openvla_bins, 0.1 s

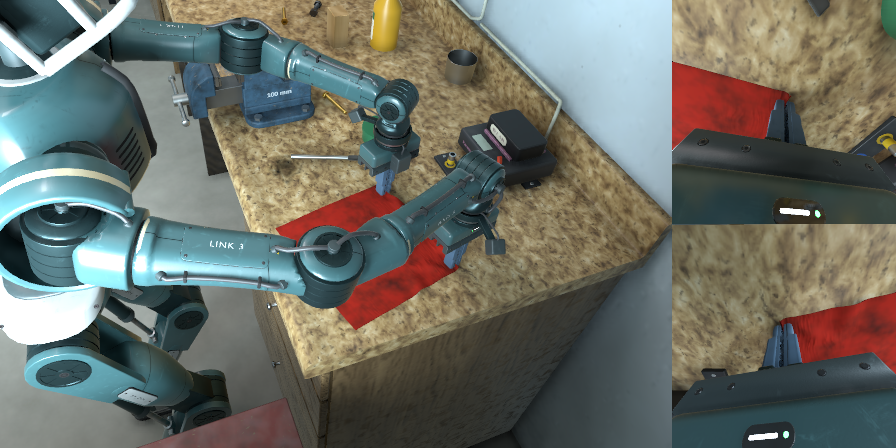R 210 63 1017, -4 66 75, -83 40 -39, 2. L 95 -74 1130, -5 66 75, 83 -40 40, 2. Base. Camera 1180, 5 -66 -75

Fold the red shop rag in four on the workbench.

128 128 128 128 128 128 7 128 128 128 128 128 128 8 128 128 128
